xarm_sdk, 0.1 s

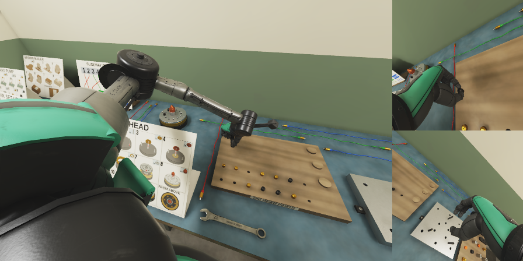R 602 -301 307, 1 0 -100, 87 50 1, 31, tips 15 23 124, 24 70 125, 6 70 125, -10 40 66, -21 39 60. L 504 254 86, 0 0 -100, -68 -73 0, 2, tips 15 -34 124, 16 -58 125, 7 -44 64, -10 -41 57, -22 -41 52. Base. Head 43 40. Camera 72 59 556, 54 52 -66, 69 -73 -2
right.set_servo_cartesian([601.8, -301.0, 307.3, 179.5, 0.3, 119.7])
right.set_gripper_position(278)
right.move_thumb(14.6, 23.3, 124.4)
right.move_index(23.7, 69.5, 125.1)
right.move_middle(5.9, 69.9, 124.9)
right.move_ring(-9.9, 40.4, 65.7)
right.move_little(-21.4, 38.6, 59.8)
left.set_servo_cartesian([504.0, 254.2, 85.6, 179.9, 0.1, -43.0])
left.set_gripper_position(17)
left.move_thumb(15.2, -34.1, 123.9)
left.move_index(15.9, -57.9, 125.3)
left.move_middle(6.7, -44.2, 63.9)
left.move_ring(-9.8, -41.4, 56.7)
left.move_little(-21.6, -40.7, 51.8)
base.move(0.0, 0.0, 0.0)
head.move(43.4, 40.4)

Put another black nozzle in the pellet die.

right.set_servo_cartesian([601.5, -301.2, 307.0, 179.5, 0.3, 119.7])
right.move_thumb(14.5, 23.4, 123.7)
right.move_ring(-10.0, 40.4, 65.7)
right.move_little(-21.1, 38.6, 59.9)
left.set_servo_cartesian([519.3, 319.3, 93.1, 180.4, 0.0, -39.2])
left.set_gripper_position(0)
left.move_thumb(16.3, -44.3, 120.5)
left.move_index(18.0, -46.2, 120.8)
left.move_middle(6.6, -44.2, 62.8)
left.move_ring(-9.9, -42.7, 55.9)
left.move_little(-21.4, -41.1, 51.2)
